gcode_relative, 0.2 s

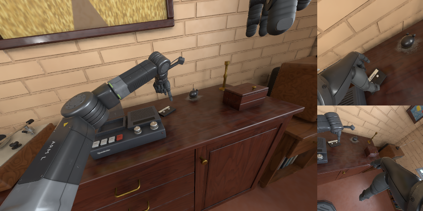R 437 16 348, 0 0 -100, 100 0 0, 96, tips 15 -12 123, 21 106 124, 4 106 125, -13 107 122, -28 104 102. L 725 316 100, 12 -14 -98, -71 -71 1, 55, tips 15 1 124, 15 -94 126, 6 -44 74, -10 -40 66, -21 -39 59. Camera 228 50 341, 73 50 -46, 49 -86 -15

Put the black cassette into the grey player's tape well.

T2 G91 G1 X0.7 Y1.7 Z-3.8 A-1.9 B-2.2 C7.8 S54.5
